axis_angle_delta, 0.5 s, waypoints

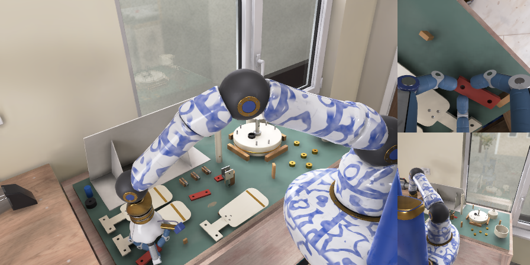R 361 451 38, 2 -8 -100, -19 98 -9, 24, tips 0 -19 131, 18 9 132, -19 9 132. Base. Camera -172 625 733, 72 -47 -52, -58 -81 -8

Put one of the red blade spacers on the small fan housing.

position: 5.4 -13.6 6.0; rotation: 0.48 -0.59 0.65 10.1; gripper: 1.0; thumb: 0.0 0.1 0.0; index: -0.7 -0.1 -0.3; middle: 0.7 -0.1 -0.4
base: 0.0 0.0 0.0
